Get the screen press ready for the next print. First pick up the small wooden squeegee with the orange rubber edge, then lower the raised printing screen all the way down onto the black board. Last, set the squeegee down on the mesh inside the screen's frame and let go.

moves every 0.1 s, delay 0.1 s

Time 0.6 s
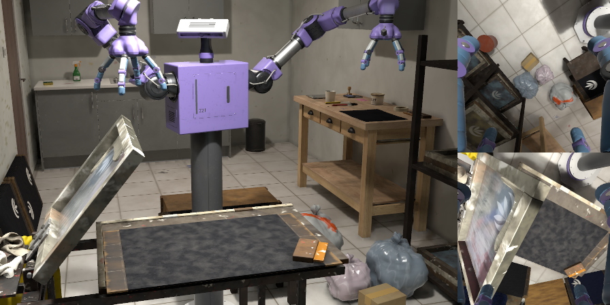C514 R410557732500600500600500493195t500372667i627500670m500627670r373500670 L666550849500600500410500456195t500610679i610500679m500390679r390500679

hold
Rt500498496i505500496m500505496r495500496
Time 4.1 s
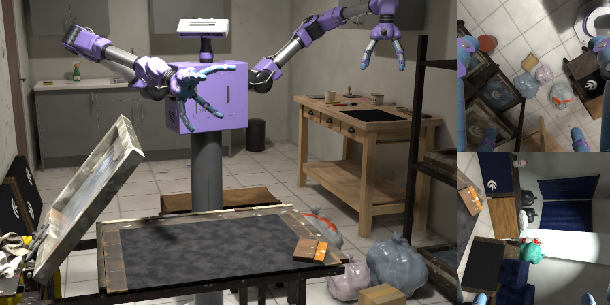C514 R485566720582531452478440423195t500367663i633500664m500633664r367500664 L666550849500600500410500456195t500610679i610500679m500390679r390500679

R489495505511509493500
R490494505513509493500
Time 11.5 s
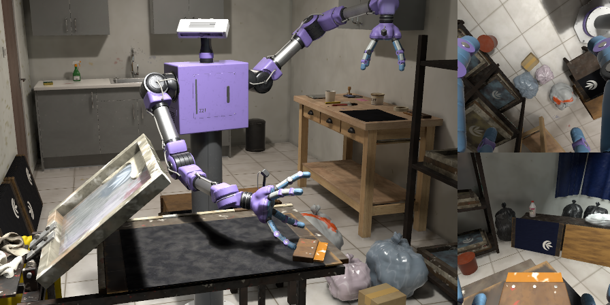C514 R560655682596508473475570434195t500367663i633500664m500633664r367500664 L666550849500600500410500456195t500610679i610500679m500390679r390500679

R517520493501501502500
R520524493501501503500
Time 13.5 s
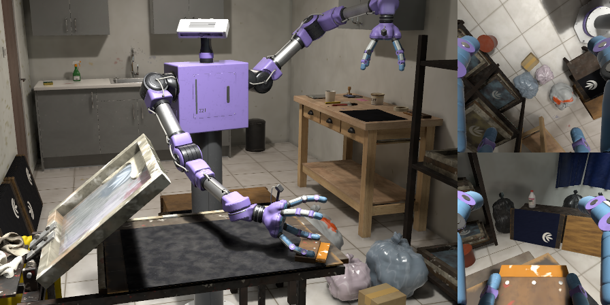C514 R570668679595514473471570435194t500388677i608500678m503602681r398496681 L666550849500600500410500456195t500610679i610500679m500390679r390500679

Rm494522490r477506490
Rm493523489r486506492
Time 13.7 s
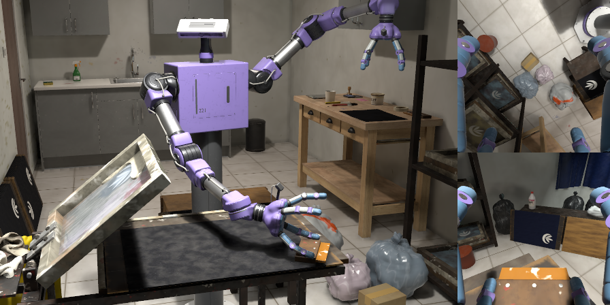C514 R570668679595514473471570434195t500386676i613500676m504606681r382498676 L666550849500600500410500456195t500610679i610500679m500390679r390500679

Ri501500500m492523488r493505495
Rm491517490r498505498
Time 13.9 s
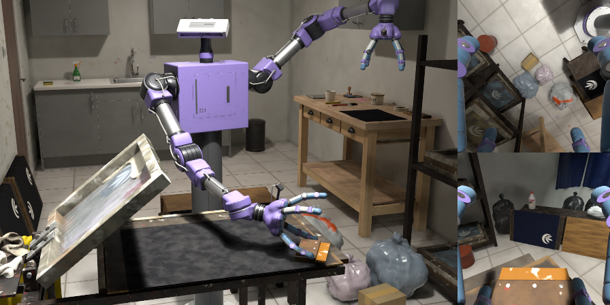C514 R570668679595514473471570434195t500386676i614500676m504618675r376499672 L666550849500600500410500456195t500610679i610500679m500390679r390500679

Rm492509495r501506500
Rm492503498r503506501
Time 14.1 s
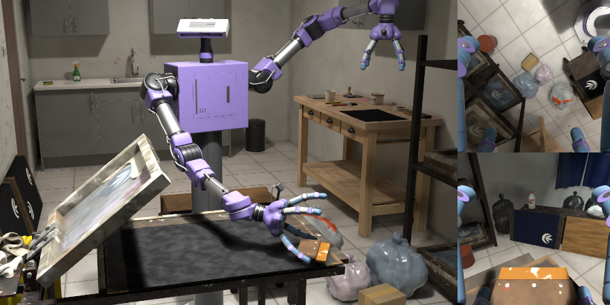C514 R570668679595514473471570435195t500386676i614500676m502626670r376499672 L666550849500600500410500456195t500610679i610500679m500390679r390500679

R495507501m492499501r504506502
R486506504m492496502r505507502
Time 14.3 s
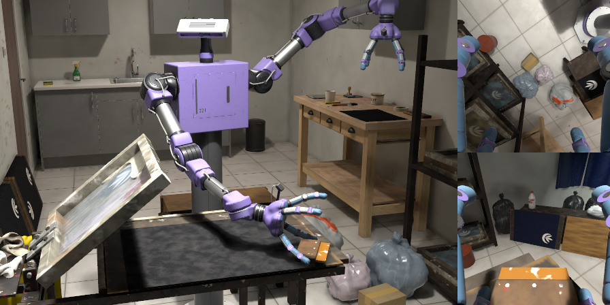C514 R570668679595514473471570434195t500386676i614500676m502627670r378499672 L666550849500600500410500456195t500610679i610500679m500390679r390500679

R475506508500499499500m491494503r506507503
R465506514500497498500m491492503r507507503
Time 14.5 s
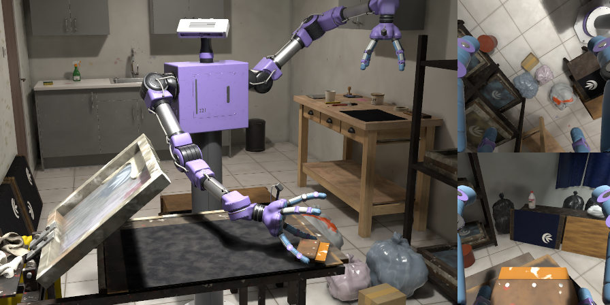C514 R567668679595514473471570434195t500386676i614500676m502626671r379498673 L666550849500600500410500456195t500610679i610500679m500390679r390500679

R461506517m491491504r508508503
R460506520501498499500m490490504r508509504
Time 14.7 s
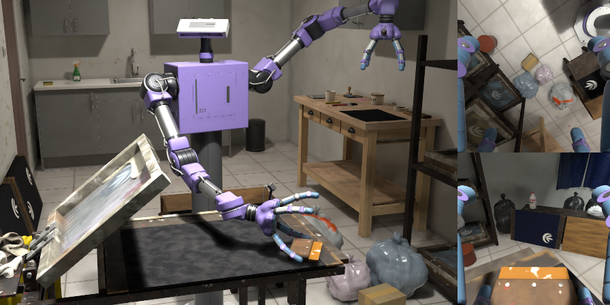C514 R560668682596513475473570433195t500386676i614500676m502623672r380497673 L666550849500600500410500456195t500610679i610500679m500390679r390500679

R461506521501497499500m489490504r509510504
R465505519m489489505r509511504
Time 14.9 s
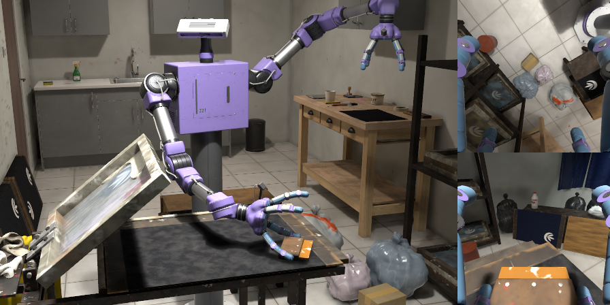C514 R552668686596513476474570433195t500386676i614500676m502621673r381497674 L666550849500600500410500456195t500610679i610500679m500390679r390500679

R469505517m488488505r510511504
R475505515500498500500m487487506r511512505
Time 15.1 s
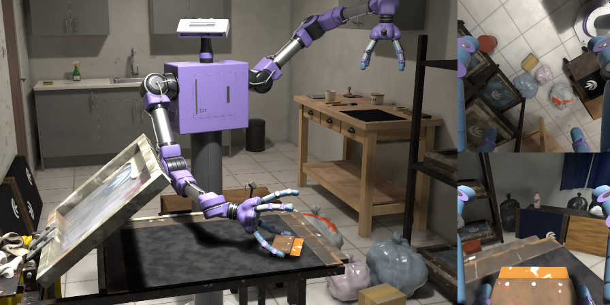C514 R546668690597512477475570433195t500386676i614500676m502620673r381497674 L666550849500600500410500456195t500610679i610500679m500390679r390500679

R480505513t500491495i508500495m487496501r502512500
R488502508501499500500t500489493i510500493m487500498r499513497
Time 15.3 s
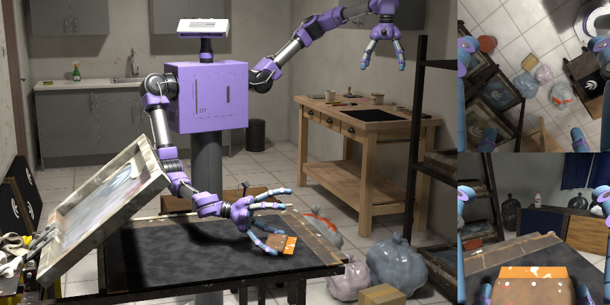C514 R541668693597512478476569432195t500386676i615500676m502618674r382497675 L666550849500600500410500456195t500610679i610500679m500390679r390500679

R494499504t500493496i507500496m487499499r500514498
R498498501t500488490i513500491m488511491r488512490
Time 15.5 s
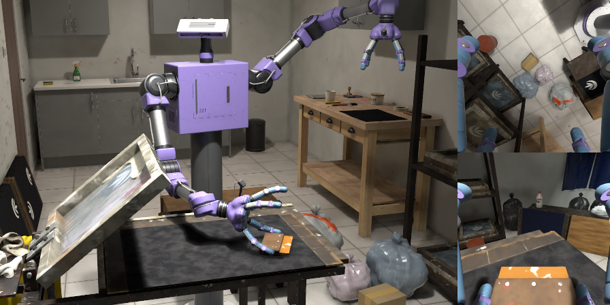C514 R539667694597512478476570432195t500377671i621500672m500620672r380500672 L666550849500600500410500456195t500610679i610500679m500390679r390500679

R498498501t500491492i511500493m490512491r487509490
Rm492512491r488507491
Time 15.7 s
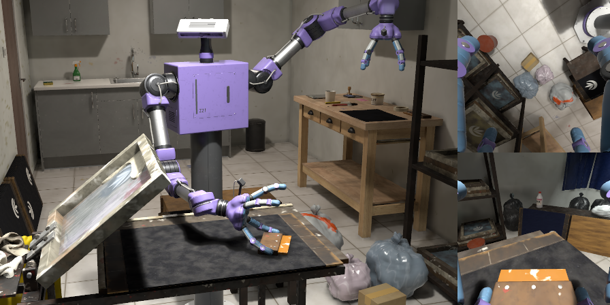C514 R539666694597512478476570433195t500372666i627500668m496625669r374504668 L666550849500600500410500456195t500610679i610500679m500390679r390500679

Rm494510492r491505493
R499503500t500499500r491504494
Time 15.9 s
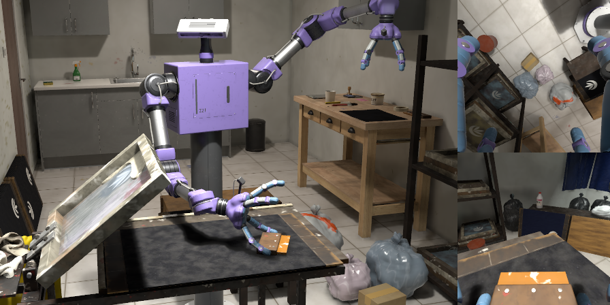C514 R539666694597512478476570433195t500368663i632500665m493631665r370507665 L666550849500600500410500456195t500610679i610500679m500390679r390500679

Rm497507494r491503494
Rm498508494r491501494
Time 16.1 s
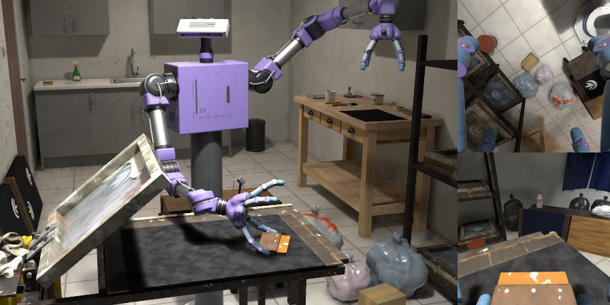C514 R539666694597512478476570433195t500367662i633500664m492631665r368507664 L666550849500600500410500456195t500610679i610500679m500390679r390500679

R495497502m499508494r493500495
R487487502m500509494r494499495
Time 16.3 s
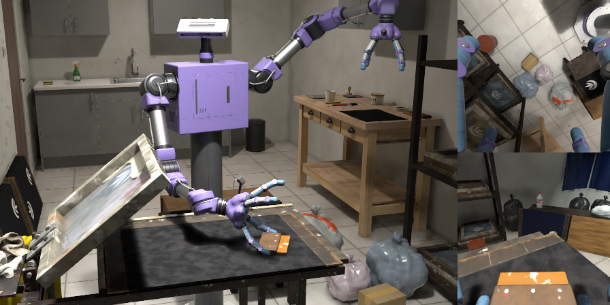C514 R539666694597512478476570433195t500367663i633500664m492631665r366507663 L666550849500600500410500456195t500610679i610500679m500390679r390500679

R481476500499498501500m502509494r495498496
R478472496496495503500m507504498r498494499
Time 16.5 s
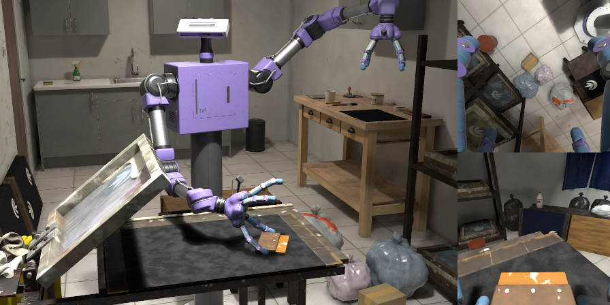C514 R536662694597513479476570433195t500367663i633500664m492633664r366507663 L666550849500600500410500456195t500610679i610500679m500390679r390500679

R481476492494491506500m508501500r500494500
R487487488493489509500m506499500r500495500
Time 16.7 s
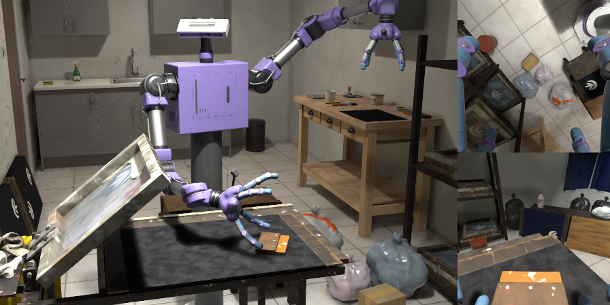C514 R531657693597515482477567429195t500367663i633500664m496634664r366503663 L666550849500600500410500456195t500610679i610500679m500390679r390500679

R493495486493488511500
R497500487493488512500r500499500
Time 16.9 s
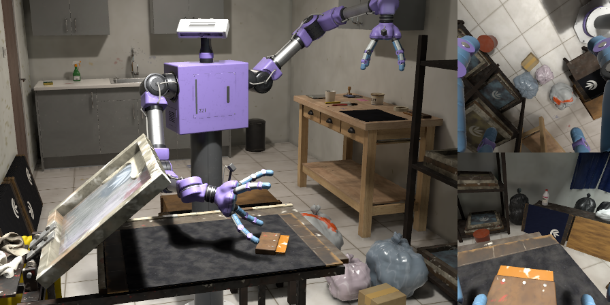C514 R529655691597521490478561424195t500367663i633500664m500633664r367501664 L666550849500600500410500456195t500610679i610500679m500390679r390500679

R499501488493489514500
R501503490494490515500m500502499
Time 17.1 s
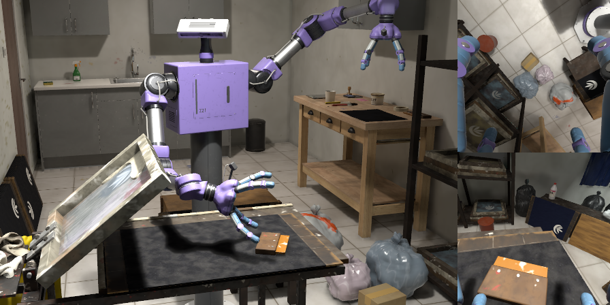C514 R528655689596529497480555419195t500367663i633500664m500631665r367500664 L666550849500600500410500456195t500610679i610500679m500390679r390500679

R503504492495491516500
R504505494495491516500
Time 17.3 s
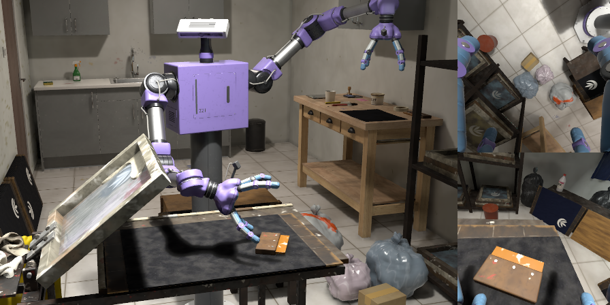C514 R528656687592540502480549415195t500367663i633500664m500632664r367500664 L666550849500600500410500456195t500610679i610500679m500390679r390500679

R505506495495492517500
R505507497496493517500
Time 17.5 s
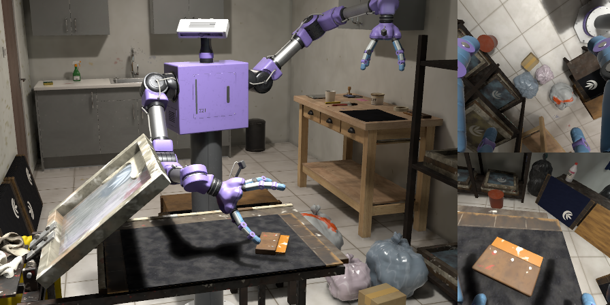C514 R529658686586550506481544412195t500367663i633500664m500633664r367500664 L666550849500600500410500456195t500610679i610500679m500390679r390500679

R505507499496494517500
R505508500496495518500
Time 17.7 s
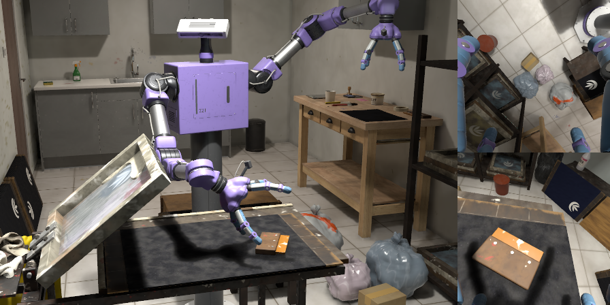C514 R530660685579560508480539410195t500367663i633500664m500633664r367500664 L666550849500600500410500456195t500610679i610500679m500390679r390500679

R506508501496495518500
R507508502496495518500
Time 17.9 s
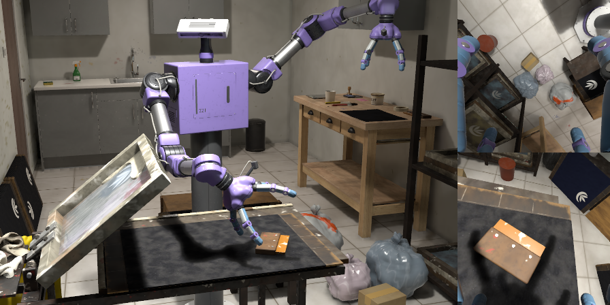C514 R531662685570570509479533408195t500367663i633500664m500633664r367500664 L666550849500600500410500456195t500610679i610500679m500390679r390500679

R506508504496496518500
R506508505496496518500
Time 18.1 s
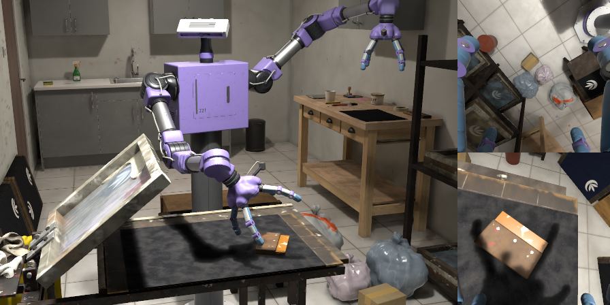C514 R532664686561579510478528407195t500367663i633500664m500633664r367500664 L666550849500600500410500456195t500610679i610500679m500390679r390500679

R506507506496496518500
R506506507496497518500
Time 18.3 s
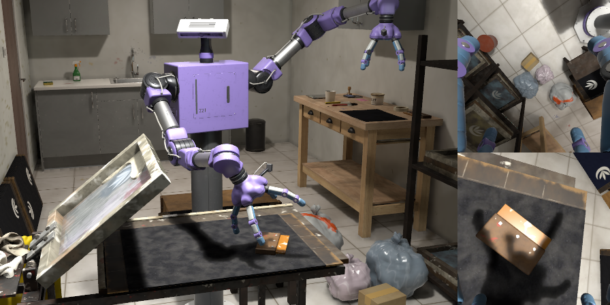C514 R532666687549586509478522405195t500367663i633500664m500633664r367500664 L666550849500600500410500456195t500610679i610500679m500390679r390500679

R506507509496497519500
R505507510496497519500
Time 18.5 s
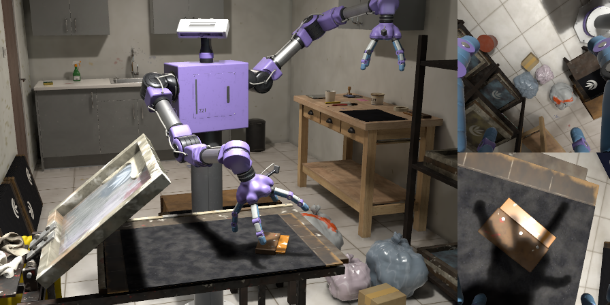C514 R533668689538592507477517404195t500367663i633500664m500633664r367500664 L666550849500600500410500456195t500610679i610500679m500390679r390500679

R505507511496497518500
R504507512496497518500
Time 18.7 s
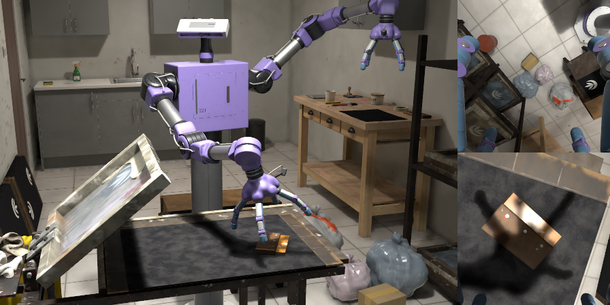C514 R534669691524597505478511403195t500367663i633500664m500633664r367500664 L666550849500600500410500456195t500610679i610500679m500390679r390500679

R504505511496497516500
R503503509496498513500
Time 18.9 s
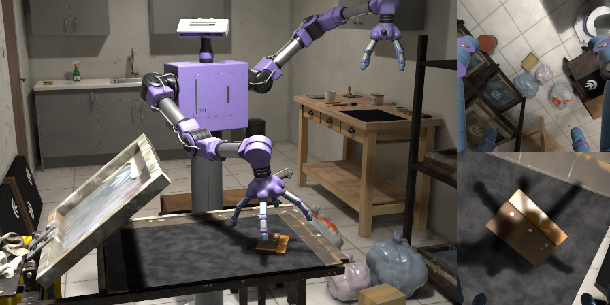C514 R534671693512599503479505402195t500367663i633500664m500633664r367500664 L666550849500600500410500456195t500610679i610500679m500390679r390500679

R501501506497499509500
hold
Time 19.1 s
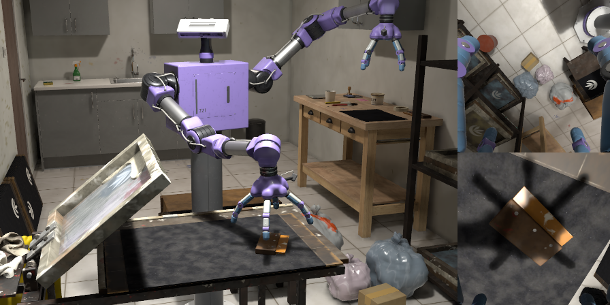C514 R534672695503600500480501402195t500367663i633500664m500633664r367500664 L666550849500600500410500456195t500610679i610500679m500390679r390500679

hold
hold
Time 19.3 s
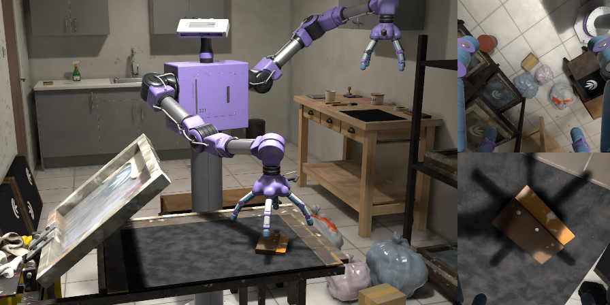C514 R534671695501600500480500402195t500367663i633500664m500633664r367500664 L666550849500600500410500456195t500610679i610500679m500390679r390500679

Rt500501501i501500500m500499501
Rt500506506i504500498m500494505r496500499
Rt500514511i507500497m500485510r493500497
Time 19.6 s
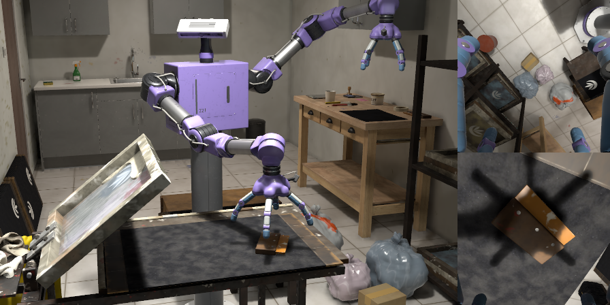C514 R534671695501600500480500402195t500368663i634500664m500633664r366500664 L666550849500600500410500456195t500610679i610500679m500390679r390500679

Rt500519513i507500497m500480512r493500497
Rt500517510i509500495m500482510r492500495
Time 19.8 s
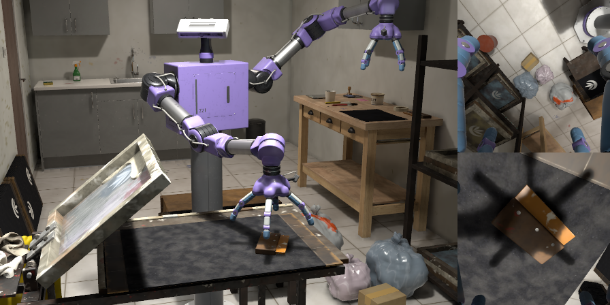C514 R534671695501600500480500402195t500377671i639500662m500624671r361500662 L666550849500600500410500456195t500610679i610500679m500390679r390500679

Rm500489506
hold
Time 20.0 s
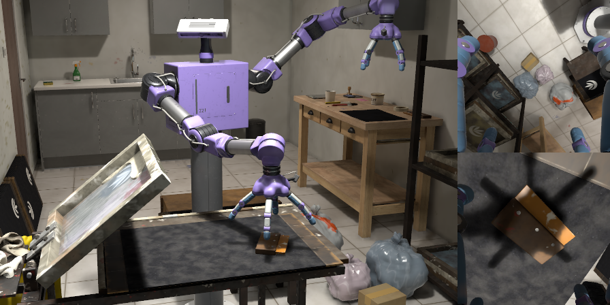C514 R534671695501600500480500402195t500388678i645500658m500613677r356500659 L666550849500600500410500456195t500610679i610500679m500390679r390500679

hold
hold
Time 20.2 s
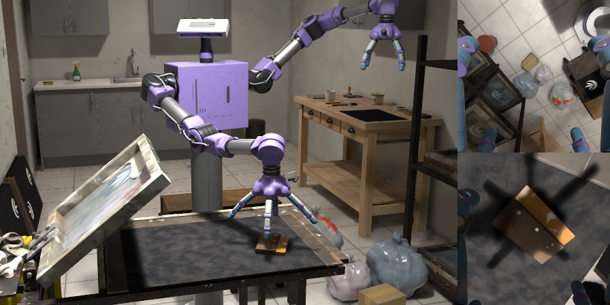C514 R534671695501600500480500402195t500391679i646500657m500610678r354500657 L666550849500600500410500456195t500610679i610500679m500390679r390500679

R499512501500500501500
R498525501
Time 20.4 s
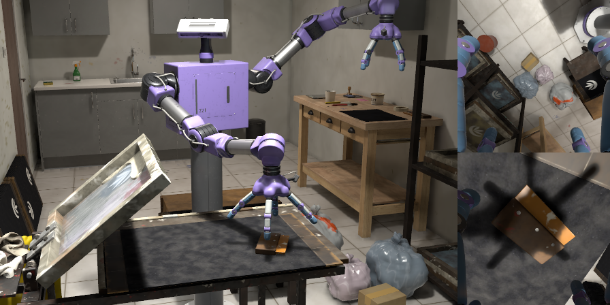C514 R534672695501600500480500402195t500391679i646500657m500610679r354500657 L666550849500600500410500456195t500610679i610500679m500390679r390500679

R497532501
R498531500500501500500
